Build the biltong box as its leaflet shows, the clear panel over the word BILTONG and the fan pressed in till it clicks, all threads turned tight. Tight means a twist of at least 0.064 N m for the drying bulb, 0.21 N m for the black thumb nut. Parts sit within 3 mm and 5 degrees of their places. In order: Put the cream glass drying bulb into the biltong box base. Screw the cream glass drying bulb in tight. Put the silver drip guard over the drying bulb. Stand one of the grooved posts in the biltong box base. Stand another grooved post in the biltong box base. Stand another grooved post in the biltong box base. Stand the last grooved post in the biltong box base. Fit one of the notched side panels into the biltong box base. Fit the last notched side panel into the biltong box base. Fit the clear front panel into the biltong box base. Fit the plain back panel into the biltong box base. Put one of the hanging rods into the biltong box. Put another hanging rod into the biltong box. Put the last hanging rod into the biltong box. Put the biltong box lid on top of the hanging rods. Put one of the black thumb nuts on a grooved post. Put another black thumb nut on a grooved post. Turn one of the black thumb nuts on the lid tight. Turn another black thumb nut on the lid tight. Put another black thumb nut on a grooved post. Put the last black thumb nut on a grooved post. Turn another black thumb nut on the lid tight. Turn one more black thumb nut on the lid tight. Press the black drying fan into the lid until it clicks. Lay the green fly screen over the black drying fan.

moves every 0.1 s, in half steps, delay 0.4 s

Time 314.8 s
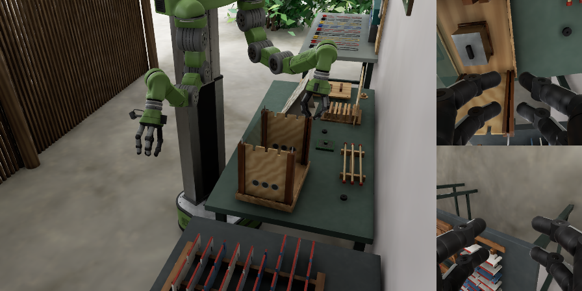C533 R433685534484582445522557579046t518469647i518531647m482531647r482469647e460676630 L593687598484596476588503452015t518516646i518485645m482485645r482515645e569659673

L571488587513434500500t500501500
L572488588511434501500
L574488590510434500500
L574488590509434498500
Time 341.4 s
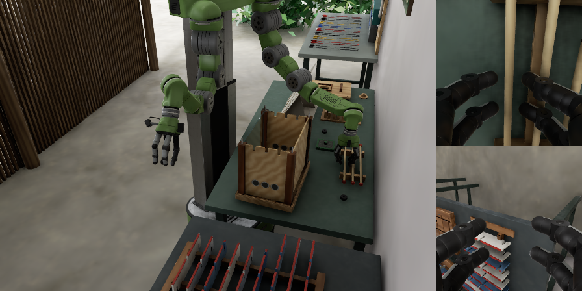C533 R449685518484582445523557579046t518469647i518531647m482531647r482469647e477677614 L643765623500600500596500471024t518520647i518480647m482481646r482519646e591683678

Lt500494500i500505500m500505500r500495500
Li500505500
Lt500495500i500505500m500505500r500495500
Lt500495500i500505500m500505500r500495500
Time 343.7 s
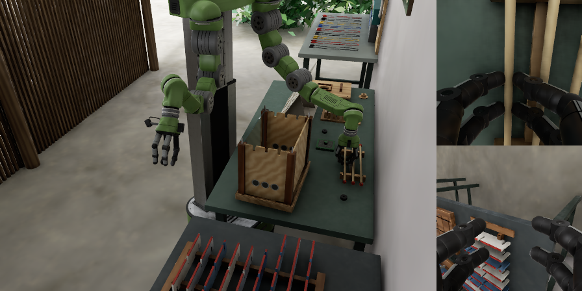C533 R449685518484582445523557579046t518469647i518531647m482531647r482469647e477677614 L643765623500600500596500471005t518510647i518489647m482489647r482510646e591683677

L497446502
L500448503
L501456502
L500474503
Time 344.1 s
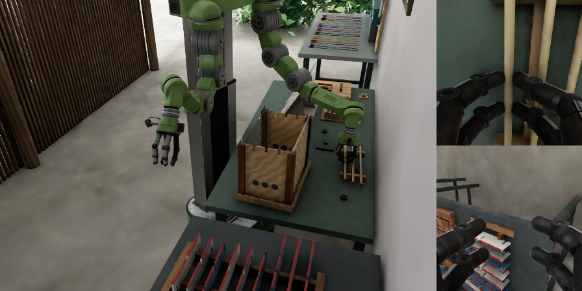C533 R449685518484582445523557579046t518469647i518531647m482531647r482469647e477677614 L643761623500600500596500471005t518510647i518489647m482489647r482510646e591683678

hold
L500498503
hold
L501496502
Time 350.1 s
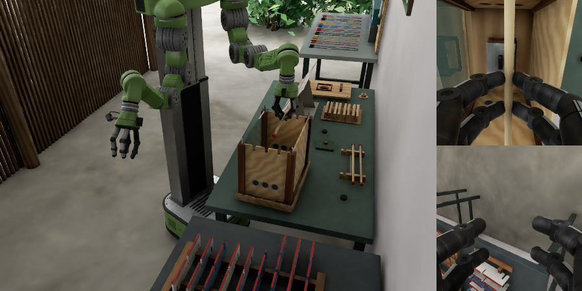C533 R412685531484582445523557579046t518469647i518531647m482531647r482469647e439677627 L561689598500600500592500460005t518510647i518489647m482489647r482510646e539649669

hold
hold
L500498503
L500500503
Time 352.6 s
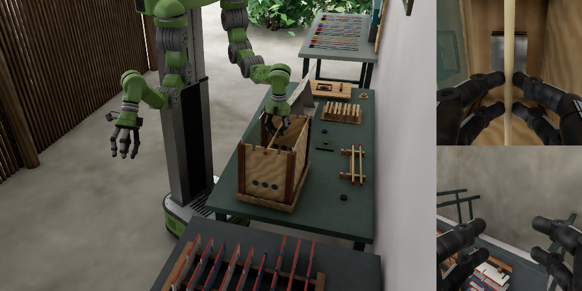C533 R412685531484582445523557579046t518469647i518531647m482531647r482469647e439677627 L556706596500600501591500459005t518510647i518489647m482489647r482510646e535661668

Lt500502500i500498500m500498500r500502500
Lt500503500i500497500m500497500r500503500
Lt500506500i500495500m500495500r500506500
Lt500509500i500492500m500492500r500509500
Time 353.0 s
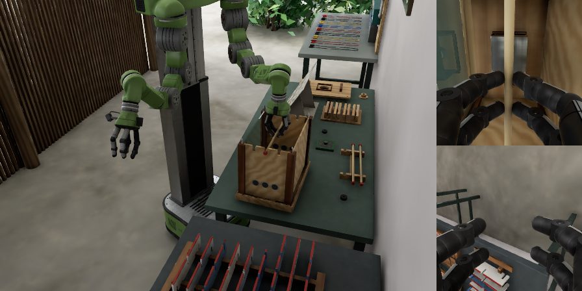C533 R412685531484582445523557579046t518469647i518531647m482531647r482469647e439677627 L556706596500600501591500459007t518510648i518488647m482488647r482511647e535661668

Lt500508499i500494499m500494500r500507500
hold
hold
hold
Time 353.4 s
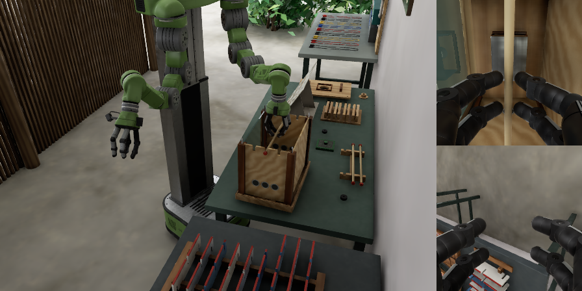C533 R412685531484582445523557579046t518469647i518531647m482531647r482469647e439677627 L556706596500600501591500459013t518514648i518485647m482485647r482514647e535661668

hold
Lt500499500
hold
hold
L501476504
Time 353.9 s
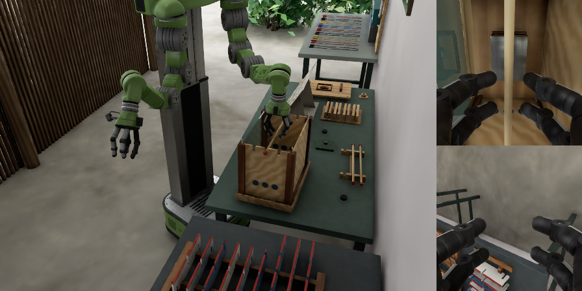C533 R412685531484582445523557579046t518469647i518531647m482531647r482469647e439677627 L556706596500600501591500459026t518521647i518479646m482479647r482521647e535661668

L501452504
L500428503
L500418503
L500424503
L500444503
L498472504
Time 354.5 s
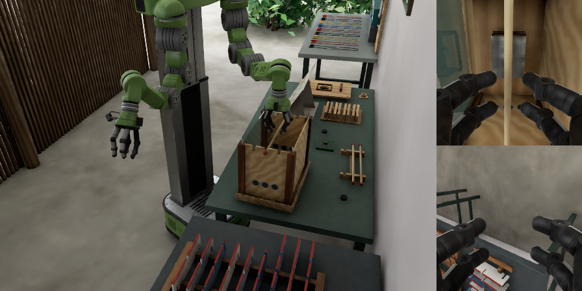C533 R412685531484582445523557579046t518469647i518531647m482531647r482469647e439677627 L556700596501600500591500459026t518521646i518479646m482479647r482521647e535658668

L500488503
hold
hold
hold
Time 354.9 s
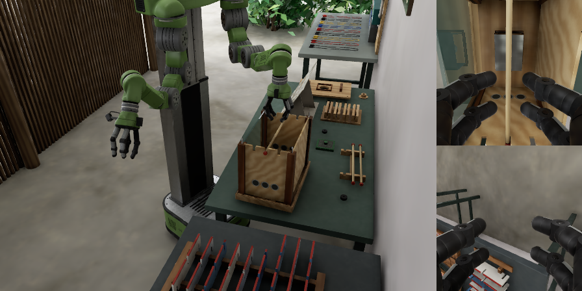C533 R412685531484582445523557579046t518469647i518531647m482531647r482469647e439677627 L556686596501600500591500459026t518521646i518479646m482479647r482521647e536648666

hold
B502500500
B510500500
B522499500
B534499499
B543499499
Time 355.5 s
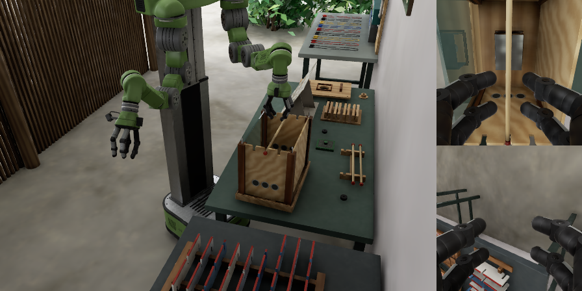C533 R412685531484582445523557579046t518469647i518531647m482531647r482469647e439677627 L556686596500600501591500459026t518521646i518479646m482479647r482521647e536647666

B549499500
B552499500
B551499500
B547499499
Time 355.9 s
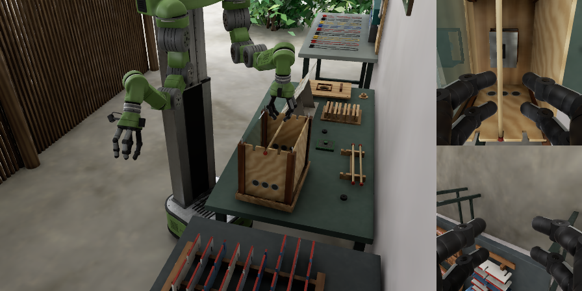C533 R416684527484582445523558578046t518469647i518531647m482531647r482469647e445677621 L560685591501600500591499459026t518521646i518479646m482479647r482521647e541647660

L495494509 B541499499
B533499499
B522500500
hold
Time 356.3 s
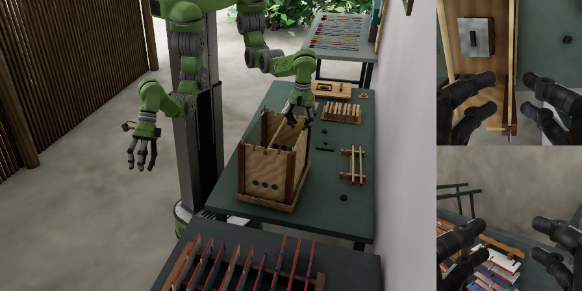C533 R432685510483582445523557579046t518469647i518531647m482531647r482469647e459677606 L576686574500600501591500459026t518521646i518479646m482479647r482521647e556647646

hold
hold
hold
hold
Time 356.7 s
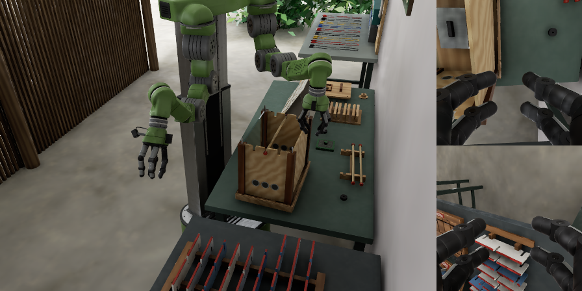C533 R441685500483582445523557579046t518469647i518531647m482531647r482469647e469677597 L586686564500600501591500459026t518521646i518479646m482479647r482521647e565647636

hold
hold
hold
hold
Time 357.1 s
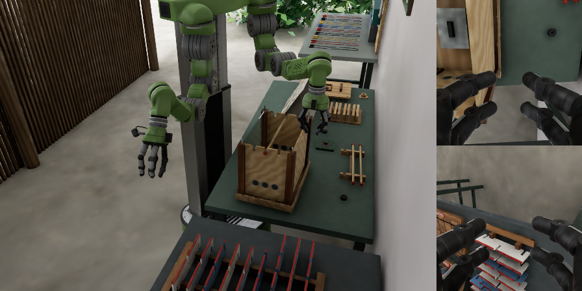C533 R440684502484582445523557579046t518469647i518531647m482531647r482469647e469677597 L585685566501600500591499459026t518521646i518479646m482479647r482521647e565647636

hold
hold
L519512508t500499500i500502500m500503499r500497499
L541528513t500496499i500505499m500506498r500494498
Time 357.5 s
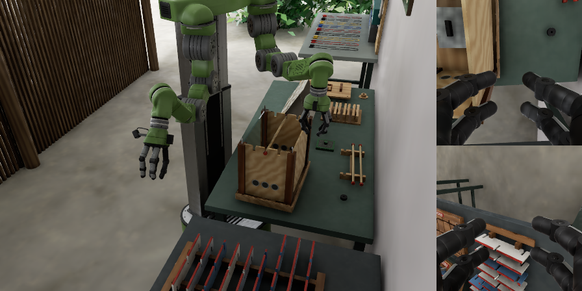C533 R442685500483582445523557579046t518469647i518531647m482531647r482469647e469677596 L586686564500600501591500459026t518521646i518479646m482479647r482521647e566647635

L562544522502498499500t500499500i500501500m500502500r500497500
L574552528m500499500r500501500
L582560535502496499500r500503501
L580562539
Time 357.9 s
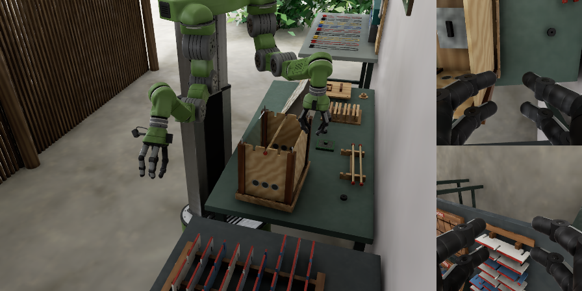C533 R441685501484582445523557579046t518469647i518531647m482531647r482469647e469677596 L586686565501600501591500459026t518520646i518479646m482480647r482520647e566647636

L578562543502498499500
L577564546500498500500
L576564550500496500500
L572564552
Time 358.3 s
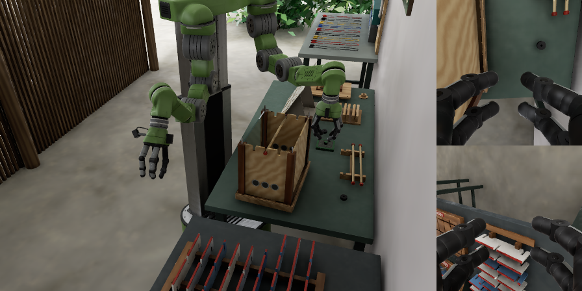C533 R441685501484582445523557579046t518469647i518531647m482531647r482469647e469677596 L599696569501600502591500459022t518519646i518481646m482482646r482518646e572654638

L571562556499496498500
L567562559499496498500
L563564562499496498500
L558566566499496498500
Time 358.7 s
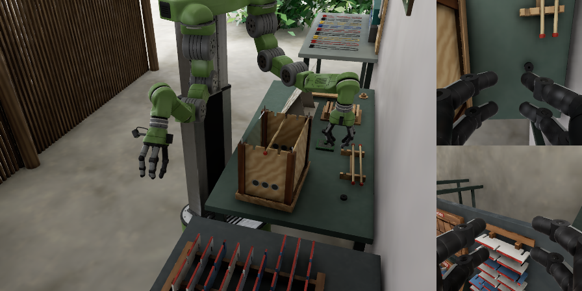C533 R441685501484582445523557579046t518469647i518531647m482531647r482469647e469677596 L617711578500600503592501462023t518519646i518480646m482480646r482519647e579662643

L555564569499496498500
L553564573497496500500
L550564575497496500500
L546566576497494500500
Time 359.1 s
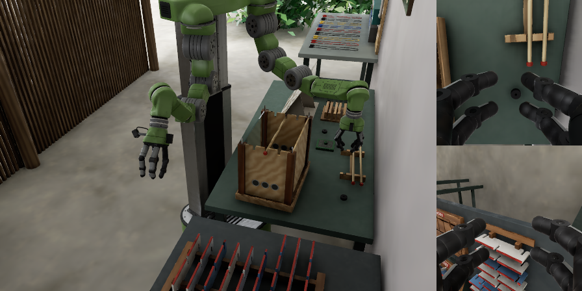C533 R441685501484582445523557579046t518469647i518531647m482531647r482469647e469677596 L629722588500600503593501464023t518519646i518480646m482480646r482519647e585669650

L540562576497494500500
L534558575497494500500
L526546561
L518532545499498498500
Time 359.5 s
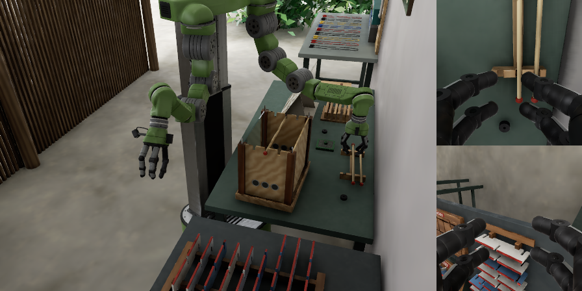C533 R441685501484582445523557579046t518469647i518531647m482531647r482469647e469677596 L642738604500600502594501467023t518519646i518480646m482480646r482519647e588676658

L509518524
hold
L498498501
hold
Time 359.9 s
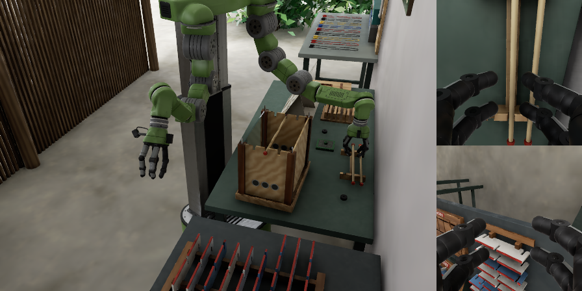C533 R441685501484582445523557579046t518469647i518531647m482531647r482469647e469677596 L650750618499600500596501471023t518519646i518480646m482480646r482519647e590681666

L498500501e502512499
L501514502e505510496
L503532500500498500500
L503540498
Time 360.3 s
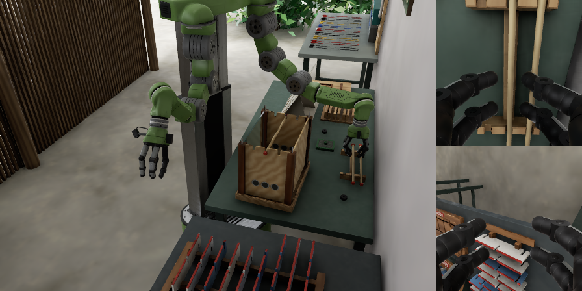C533 R441685501484582445523557579046t518469647i518531647m482531647r482469647e469677596 L651752621500600500596500471023t518519646i518480646m482480646r482519647e590682667

L500546500
L498540501
L500532503
L498518501
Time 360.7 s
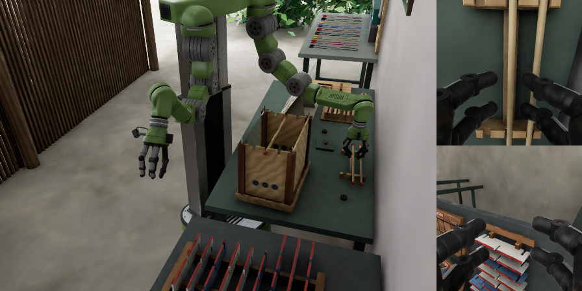C533 R441684501483582445523557579046t518469647i518531647m482531647r482469647e469678596 L651755621500600500596500471023t518519646i518480646m482480646r482520647e590684667

hold
hold
hold
hold
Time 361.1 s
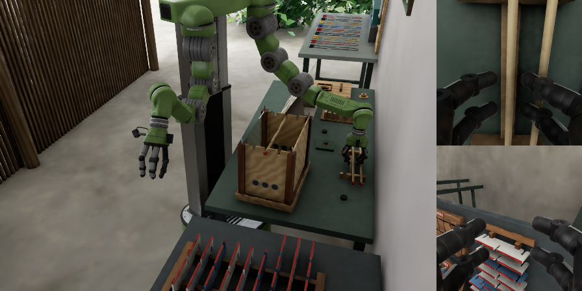C533 R441685501484582445523557579046t518469647i518531647m482531647r482469647e469678596 L651764620499600500596501472023t518519646i518480646m482480646r482520647e591684666

hold
hold
Lt500497500i500503500m500502500r500497500
Lt500495500i500504500m500504500r500495500
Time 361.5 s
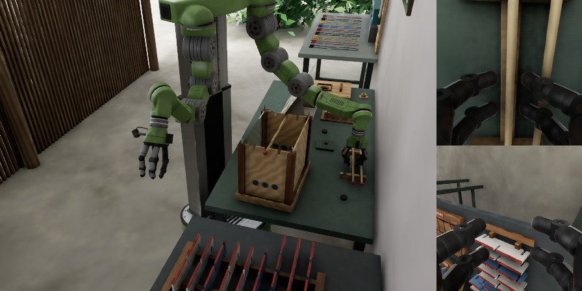C533 R441685501484582445523557579046t518469647i518531647m482531647r482469647e469678596 L651765620500600500596500472023t518519646i518480646m482480646r482519647e591684666

Li500504500
Lt500495500i500504500m500504500r500495500
Lt500495500i500504500m500504500r500495500
Li500504500m500504500r500495500
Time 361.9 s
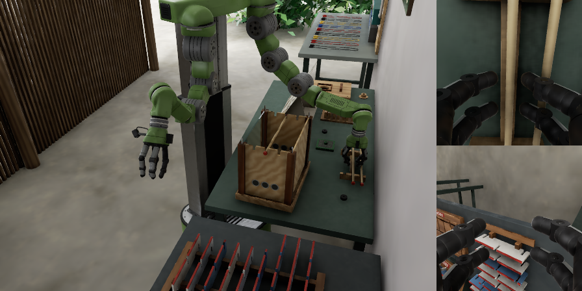C533 R441685501484582445523557579046t518469647i518531647m482531647r482469647e469678596 L651765620500600500596500472023t518519646i518480646m482480646r482519647e591684666

Lt500495500i500504500m500504500r500495500
Lt500495500i500504500m500504500r500495500
Lt500501500i500499500m500499500r500495500
L500500503t500497498i500505498m500504498r500495498
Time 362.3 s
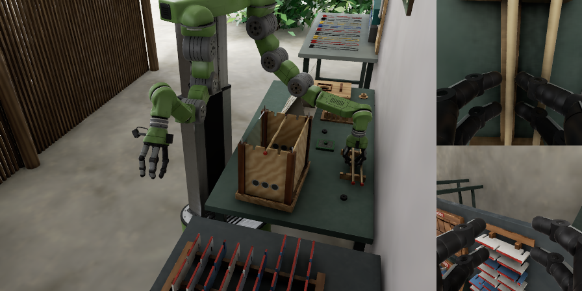C533 R441685501484582445523557579046t518469647i518531647m482531647r482469647e469678596 L651765620500600500596500472011t518512646i518485646m482485646r482513647e591684666

Li500506497m500505498r500495497
Li500506498
hold
hold
L500480503
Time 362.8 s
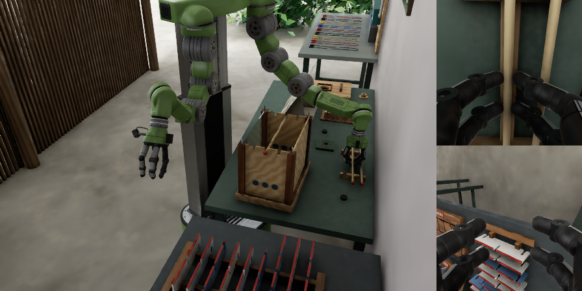C533 R441685501484582445523557579046t518469647i518531647m482531647r482469647e469678596 L651765620500600500596500472007t518510647i518487647m482487647r482509647e591684666

L500462503
L500448503
L498446501
L500446500
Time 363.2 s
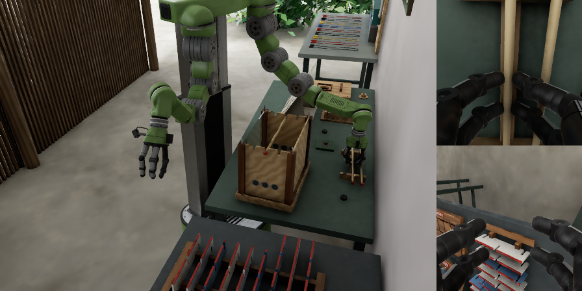C533 R441685501484582445523557579046t518469647i518531647m482531647r482469647e469678596 L651765620500600500596500472006t518509646i518488646m482488646r482509646e591684666

L501456502
L500474503
hold
hold
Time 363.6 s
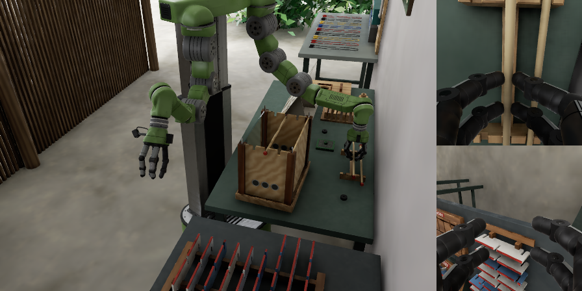C533 R441685501483582445523557579046t518469647i518531647m482531647r482469647e469678596 L651757620500600500596500472006t518509646i518488646m482488646r482509646e590684667

L498498501
hold
B491501500
B477503500
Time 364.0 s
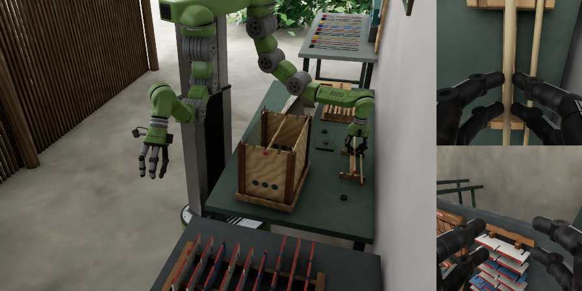C533 R441685501484582445523557579046t518469647i518531647m482531647r482469647e469678596 L651750620500600500596500472006t518509646i518488646m482488646r482509646e590683667

B460505500
B450507500
B444508501
B445507501
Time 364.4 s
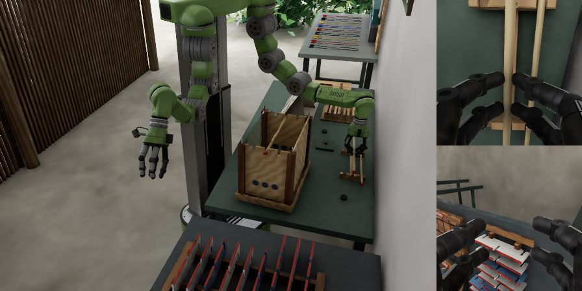C533 R441685501483582445523557579046t518469647i518531647m482531647r482469647e468678597 L651750620500600500596500472006t518509646i518488646m482488646r482509646e589683668

B453506500
B467504500
B484502500
hold
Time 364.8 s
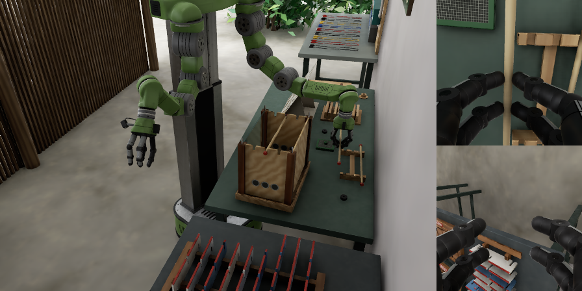C533 R427684520484582445523558578046t518469647i518531647m482531647r482469647e457678612 L637749639500600500596500472006t518509646i518488646m482488646r482509646e577683683

hold
hold
hold
hold
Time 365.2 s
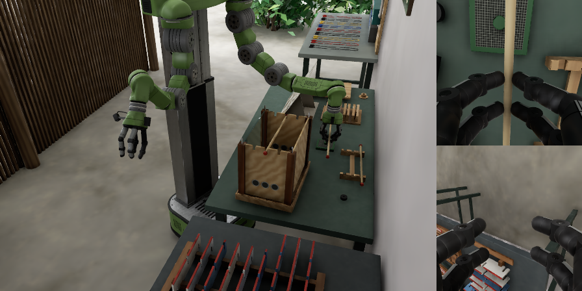C533 R419684529484582445523558578046t518469647i518531647m482531647r482469647e448678623 L629749649500600499596500472006t518509646i518488646m482488646r482509646e569683694

hold
hold
hold
hold
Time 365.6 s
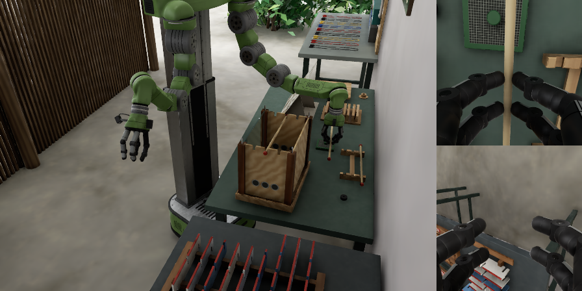C533 R421685527483582445523557579046t518469647i518531647m482531647r482469647e448678623 L630750647500600500596500472006t518509646i518488646m482488646r482509646e569683694

hold
L498480488
L497458474501502502500
L499436454502504503500
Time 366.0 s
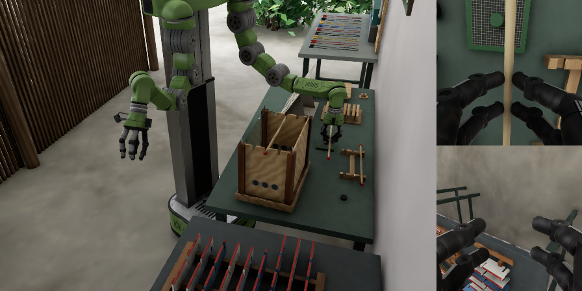C533 R420685528484582445523557579046t518469647i518531647m482531647r482469647e448678623 L630750648500600500596500472006t518509646i518488646m482488646r482509646e568683694

L498426446501504504500
L493414439501504504500
L484412441502504503500
L476408445
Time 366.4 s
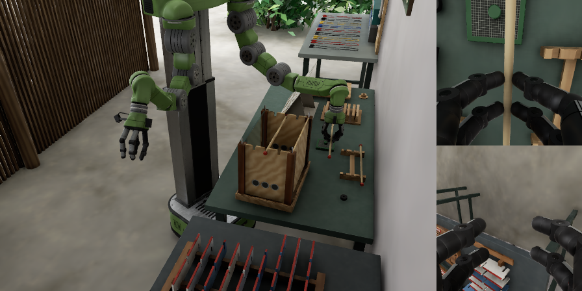C533 R420684528484582445523557579046t518469647i518531647m482531647r482469647e448678623 L630745644499600501596501471006t518509646i518488646m482488646r482509646e569681692

L470408447501504502500
L466410451
L460412453501504502500
L453414453
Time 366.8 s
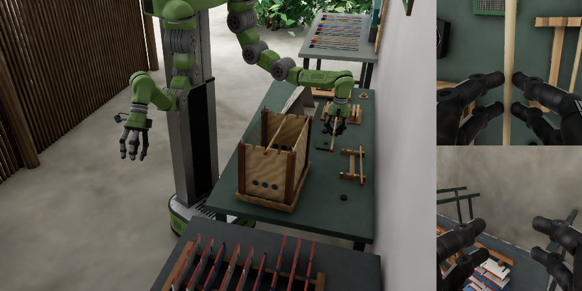C533 R420685528484582445523557579046t518469647i518531647m482531647r482469647e448678623 L628728631497600502595503468006t518509646i518488646m482488646r482509646e573671684

L448416454
L444420455502502499500
L437424456502504499500
Re502502499 L429430456e468446472
